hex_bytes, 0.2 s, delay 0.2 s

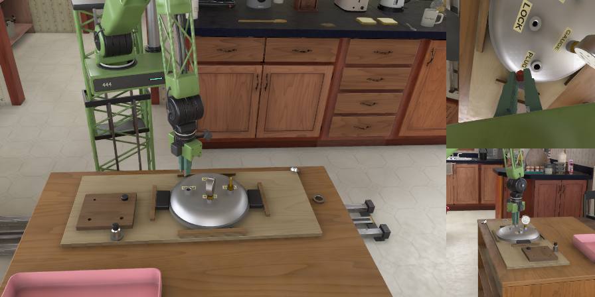R -90 780 1013, -1 100 0, 69 0 -72, 13. Base. Camera 889, 2 55 83, 100 -4 0

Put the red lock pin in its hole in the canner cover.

8F88B38348117FB792FF8800800800
